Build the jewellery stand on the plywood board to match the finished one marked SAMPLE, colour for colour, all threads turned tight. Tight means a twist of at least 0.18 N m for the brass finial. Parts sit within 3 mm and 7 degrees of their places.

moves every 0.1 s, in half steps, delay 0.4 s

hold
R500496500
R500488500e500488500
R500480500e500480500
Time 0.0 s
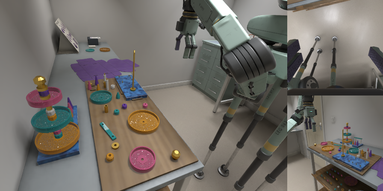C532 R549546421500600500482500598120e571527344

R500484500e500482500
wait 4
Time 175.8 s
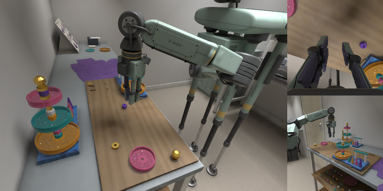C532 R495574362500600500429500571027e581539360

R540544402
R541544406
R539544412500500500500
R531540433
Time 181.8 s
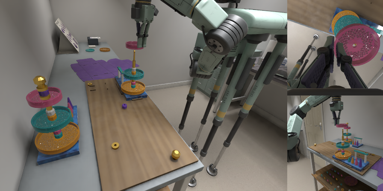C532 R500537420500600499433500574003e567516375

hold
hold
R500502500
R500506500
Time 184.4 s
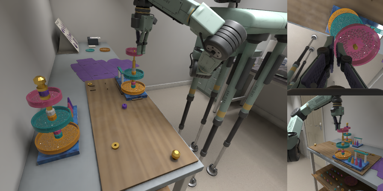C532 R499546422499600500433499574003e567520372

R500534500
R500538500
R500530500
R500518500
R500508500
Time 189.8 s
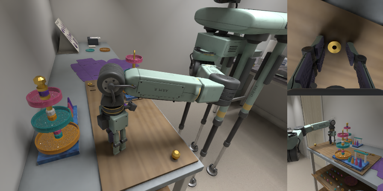C532 R483604336500600500433500574042e569556357

hold
hold
hold
hold
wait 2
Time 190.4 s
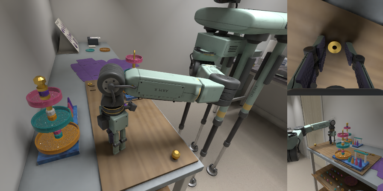C532 R483604336500600500433500574034e569556357

hold
R499494502
R500482504
R503464520
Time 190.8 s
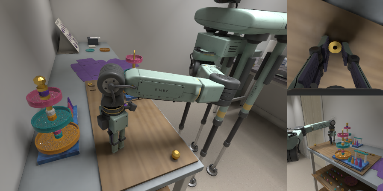C532 R483604336500600500433500574023e569556357

R506448541
R508436560
R507428575
R508430584
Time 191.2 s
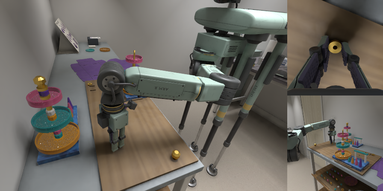C532 R483602337500600500433500574023e569555357

R507432590
R510436589
R509434591
R510434593
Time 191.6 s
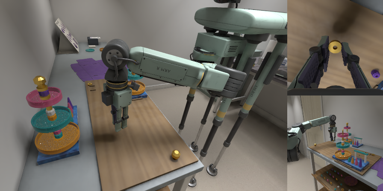C532 R484588349500600499433500574023e572549358

R510438593
R510438595
R509438597
R507440596
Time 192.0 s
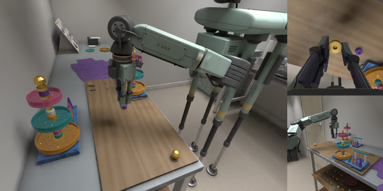C532 R486575368500600499433501574023e572541360

R510442595
R510444595e481454529
R509442597e482452532
R510446595e477454534
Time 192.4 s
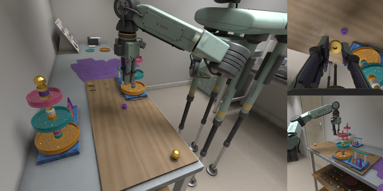C532 R488563387500600499433501574023e570533364

R509446597e472462535
R509450597e457480529
R509458586e456488526
R507472569e468486522
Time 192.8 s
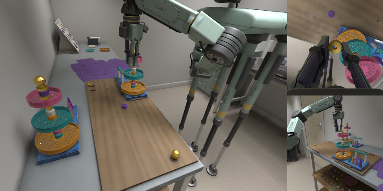C532 R490551406500600499433501574023e567524370

R505486544e483488517
R502496524
R501500509
hold
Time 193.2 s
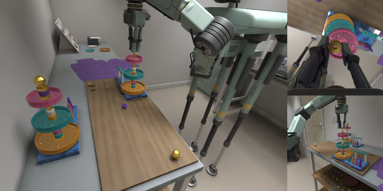C532 R492541425500600499433501574023e559518376

hold
hold
hold
R500502500
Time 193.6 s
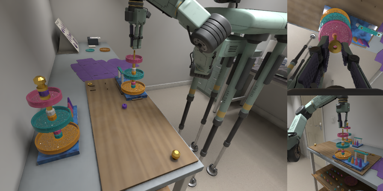C532 R493540430500600500433500574023e557517379

R500506500
R500510500
R500512500
R500512500
R500512500
R498512499
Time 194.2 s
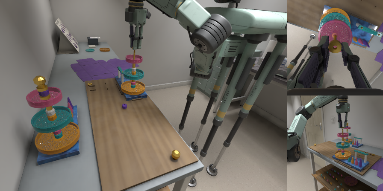C532 R493541430500600500433500574023e557517378

R498512499
R499512497
R499510497
R501506498
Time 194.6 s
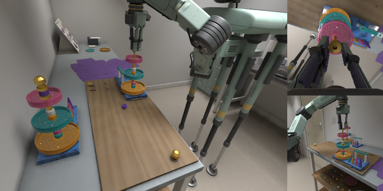C532 R493544430500600500433500574023e557518378

R503502499
R502502501
R501502503
R499502504
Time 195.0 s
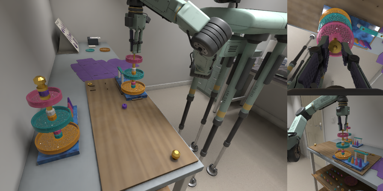C532 R493546430500600500433500574023e557519377

R497504501
R498506499
hold
R500504500
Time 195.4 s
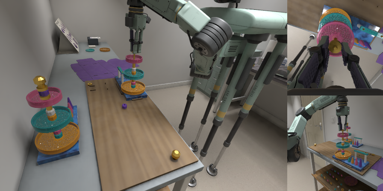C532 R493546430500600500433500574023e557519377

hold
hold
hold
R500510500
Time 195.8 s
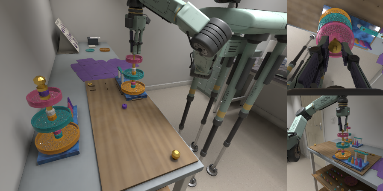C532 R493547430500600500433500574023e557520376

R500520500
R501530498
R500532500
R500526500
R500516500
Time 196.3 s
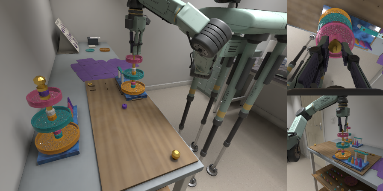C532 R493548430500600500433500574023e557520376

R500506500
hold
hold
R500500500500500500510
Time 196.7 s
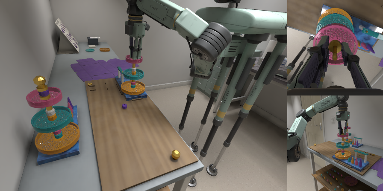C532 R493554430500600500433500574023e557523374

hold
hold
hold
R500498500
R500488500
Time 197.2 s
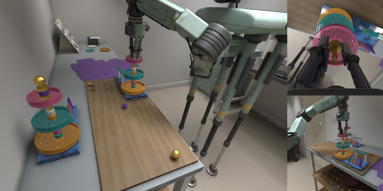C532 R493554430500600500433500574024e557523374

R499476497
R490464486
R480458473497500501500
R467474452493502506500e503492503
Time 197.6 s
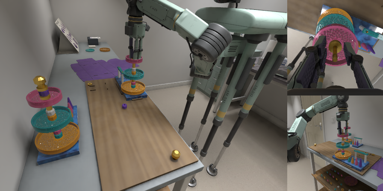C532 R493554430500600500433500574033e557523374

R458498434489504513500e511502493
R457530420484504520500
R461552415480506525500
R474572420477506528500
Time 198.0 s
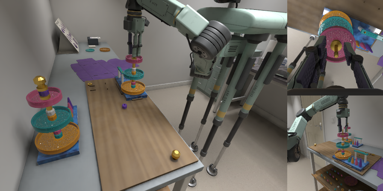C532 R491549428500600500433500574033e556521376

R488582429477506528500
R501590439477506528500
R509596446477508528500
R516598457482506525500
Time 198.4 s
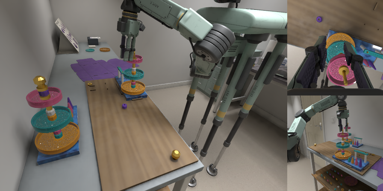C532 R482552412488599490435500576033e560524372

R517602466486506520500
R515596478491504512500
R513588488
R508566495
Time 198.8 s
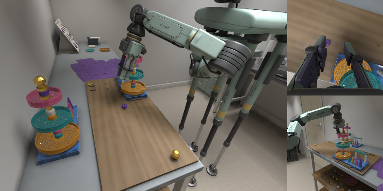C532 R482570399469592475439501579033e573534363

R505544498
R503518499
R500506500
hold
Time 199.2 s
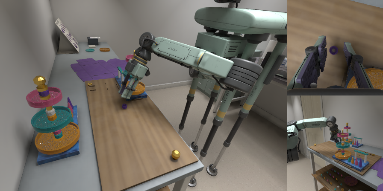C532 R484589394459586470441500581033e582544358

hold
hold
R500508500500500500506
R500518500500502500500
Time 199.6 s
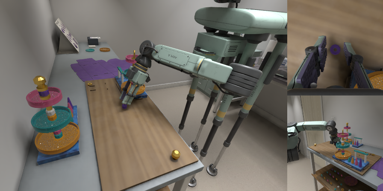C532 R485595393459586470441500581033e582546358

R500528500
R502530501500502500500
R500524500
R500516500
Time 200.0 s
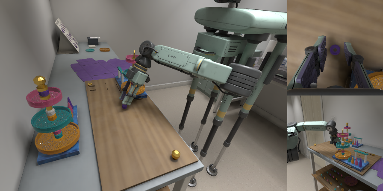C532 R485596393459586470441500581037e582547358

hold
hold
hold
hold
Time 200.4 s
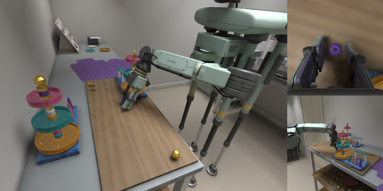C532 R485601393459586471442500581039e582549357

hold
R500500500500500500472
hold
hold
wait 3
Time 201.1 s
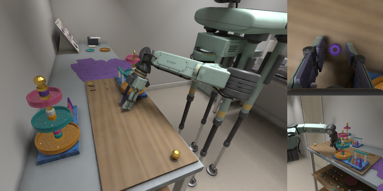C532 R485602393459586471442500582039e582550357

hold
hold
R500494500
R502482501
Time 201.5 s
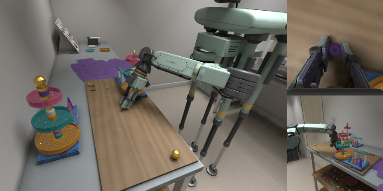C532 R485602393459586471442500582023e582550357

R504460501
R505436504
R507414509
R510400514
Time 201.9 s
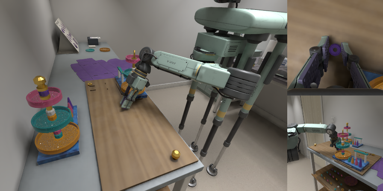C532 R485601393459586471442500582023e582549357

R512398519500502500500e501460513
R514396524500504500500e499462515
R514398531500508500500
R514400537500514500500
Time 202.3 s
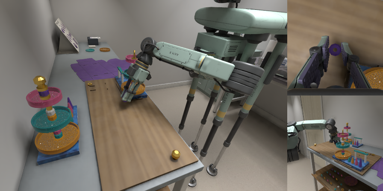C532 R486589394459586471442500582023e584544358

R514404548500518500500
R513410558500522500500
R510416570500522500500
R508424577500518500500
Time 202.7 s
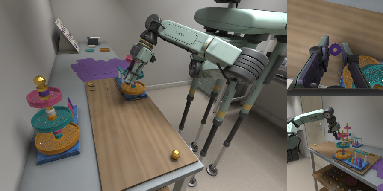C532 R489568399458586472445500583023e584535361

R506436581500512500500
R504448580e457454535
R503466567500502500500e452472527
R502482548e454490515
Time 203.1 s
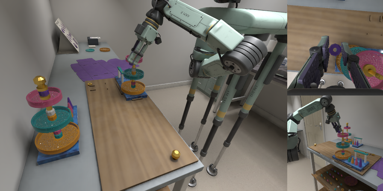C532 R492549411454586478457500590023e581528365

R499496525e471502504
R500500511
hold
hold
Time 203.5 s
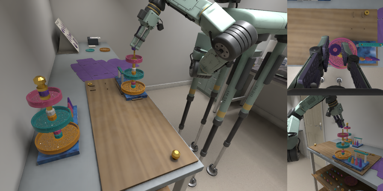C532 R493538427453586480462500592023e572519372

hold
hold
R500502500
R502506501
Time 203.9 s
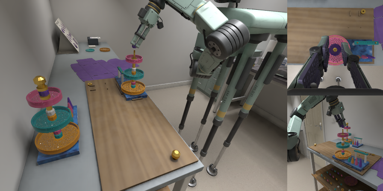C532 R493538430453586481462500592023e568519372

R503510499
R501512498
R500514500
R499514502
R500512500
R498510499
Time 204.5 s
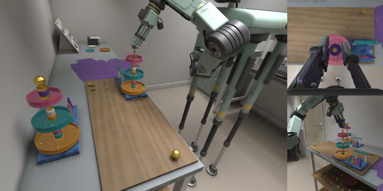C532 R493539430453586481462500592023e569520372

R498510499
R500512500
R501510498
R503504499
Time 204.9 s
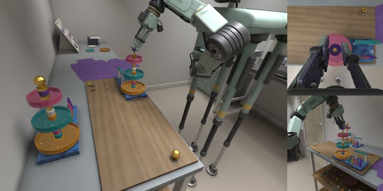C532 R493542430453586481462500592023e569521371

hold
R502500501
R501500503
R499502502
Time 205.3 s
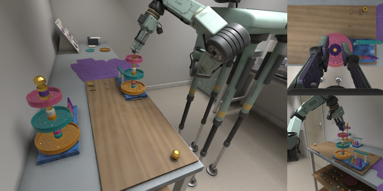C532 R493544430453586481462500592023e569522371

R499504502
R499508502
R500512500
R500514500
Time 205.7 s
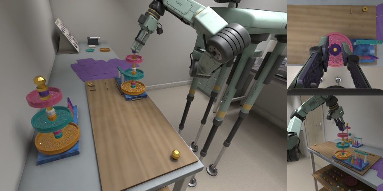C532 R493544430453586481462500592023e569522371

R500512500
R500512500
R500512500
R500512500
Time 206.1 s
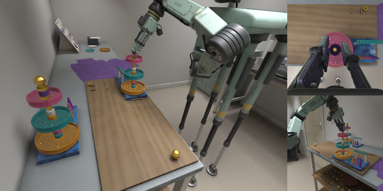C532 R493545430453586480462500592023e569522371

R500510500
R501512498
R501510498
hold
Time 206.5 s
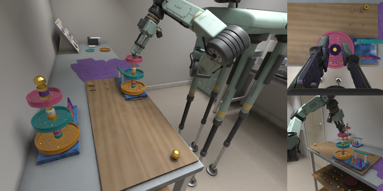C532 R493548430453586481462500592023e569523370

hold
R500500500500502500519
hold
hold
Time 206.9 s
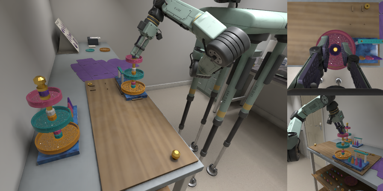C532 R493550430453586481462500592023e569524369

hold
hold
R497492501
R496478500501498498500
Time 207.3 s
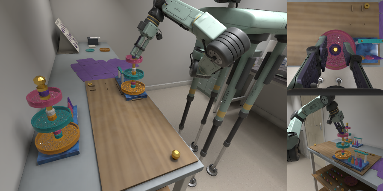C532 R493550430453586481463500593034e569525369

R479466499501490496500
R455458494501480496500e453476530
R434464495502470494500e430478540
R425478496505464491500e429472548
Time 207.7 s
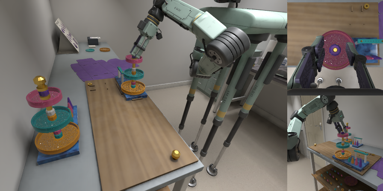C532 R493549430453586481463500593042e569524369

R424494498505462491500e433476550
R430504500505462493500e428492546
R433514503507460494500e427504543
R438520505507460494500e434506542
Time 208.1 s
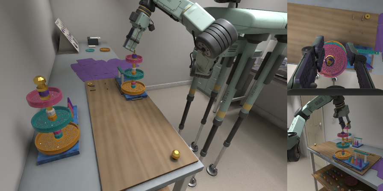C532 R483542429460589476448500586042e561520375

R445526505508460495500
R449530507508460496500
R452534508508462496500
R455536511508462496500
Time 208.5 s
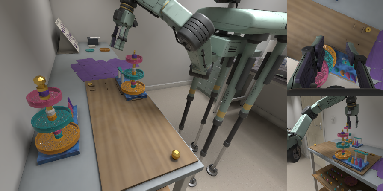C532 R469543429474592471427500568042e546517384

R459538513510462497500
R464540512511462498500
R465540513511462500500
R465542515511460500500
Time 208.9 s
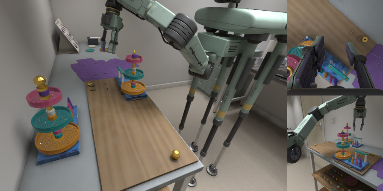C532 R459549431486595471411501545042e535519393

R465542515511462500500
R465544515511462500500
R467544514510462502500
R466544517510460502500
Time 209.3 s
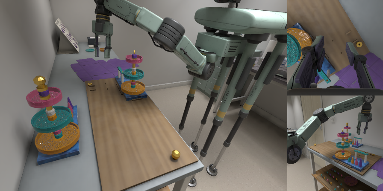C532 R451557433495597475402500519042e526523398

R466546517510462502500
R463548518511462504500
R463548518511462504500
R460548522511460504500
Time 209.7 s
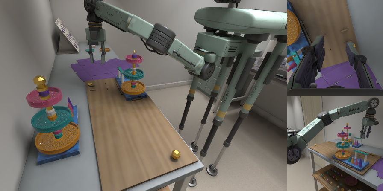C532 R444566436502598482400500491042e519528403

R458552523509460505500
R458558523508462507500
R463568520508464507500
R469578514508466507500
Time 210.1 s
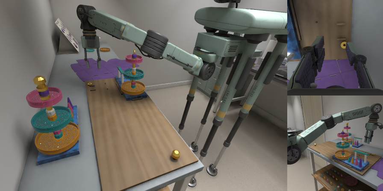C532 R436576440504599491407501464042e514534407

R481572510507474505500
R492550504503486503500
R497528501501494503500
R500512500
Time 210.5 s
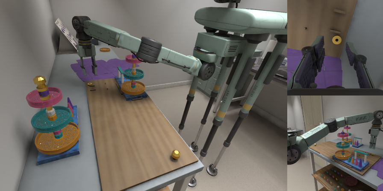C532 R428588444502600498420500440042e509541410

hold
hold
hold
hold
